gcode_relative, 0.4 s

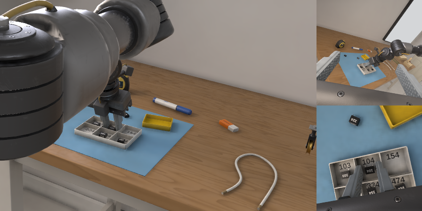R 704 -69 19, 38 -1 -92, -1 -100 0, 27. L 508 321 288, 67 -74 -7, -69 -66 31, 110. Camera -209 -501 536, 87 29 -41, 36 -92 11

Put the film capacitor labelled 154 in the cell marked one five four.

T1 G91 G1 X0.0 Y0.1 Z4.9 A0.0 B0.0 C0.0 S32.4
